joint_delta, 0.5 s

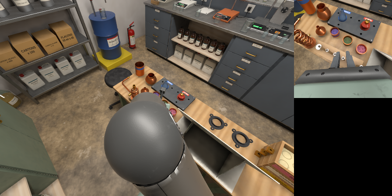R joints -100 36 -42 125 -3 -5 42, 328 446 148, 52 33 -79, 54 -84 0, 18. Torso joints 542. Base. Head 46 53. Camera -15 203 766, 42 43 -80, 71 -70 0

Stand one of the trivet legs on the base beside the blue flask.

R505511507499503492502500 B500500500
